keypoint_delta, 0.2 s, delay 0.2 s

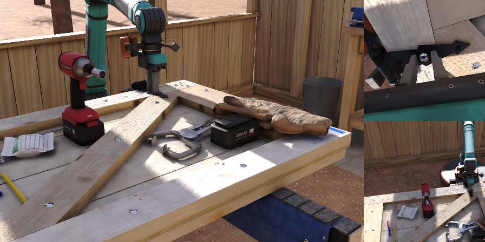R -104 396 1375, 0 100 0, 57 0 -82, 27. Camera 1292, -1 35 94, 100 2 0

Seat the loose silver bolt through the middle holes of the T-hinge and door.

R500500500514501479484501522
